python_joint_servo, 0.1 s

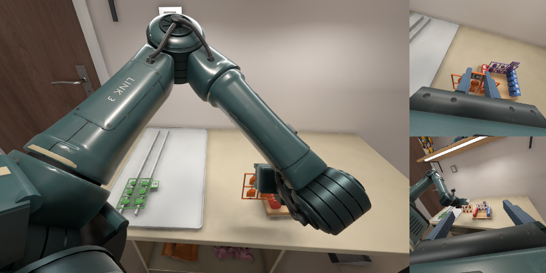R joints 5 34 64 138 -61 90 -13, 282 -301 342, 64 76 -7, 77 -64 1, 110. L joints 115 11 -114 122 -113 104 140, 436 97 177, 68 44 -58, 54 -84 -1, 27. Torso joints 317. Base. Head 35 35. Camera 101 50 482, 67 47 -57, 58 -82 0
right.servo_j([0.086, 0.598, 1.120, 2.411, -1.067, 1.565, -0.221])
right.gripper.move(0.110)
left.servo_j([2.002, 0.192, -1.983, 2.124, -1.974, 1.817, 2.441])
left.gripper.move(0.027)
torso.move(0.317)
base.move(0.000, 0.000, 0.000)
head.move(0.613, 0.609)

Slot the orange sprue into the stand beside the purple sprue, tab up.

right.servo_j([0.084, 0.595, 1.120, 2.413, -1.067, 1.566, -0.223])
left.servo_j([2.033, 0.090, -2.015, 2.075, -1.912, 1.823, 2.530])
left.gripper.move(0.025)
torso.move(0.318)
head.move(0.612, 0.609)
